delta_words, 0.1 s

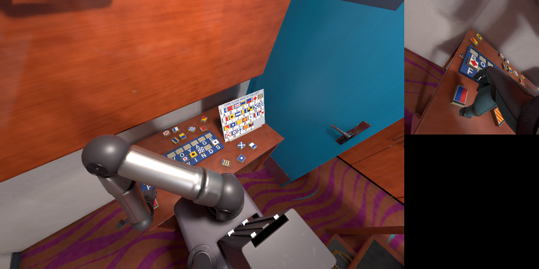R -288 833 147, 3 100 3, -42 -1 91, 55, tips 15 -1 124, 15 94 126, 6 43 74, -10 40 66, -21 39 60. Base. Camera 901, 0 81 59, 100 0 0

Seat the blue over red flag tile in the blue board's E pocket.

R down 14 near 1 tipnear 1 ccw 7 tipleft 2 close 1t500500500i500500500m500500500r500500500l500500499
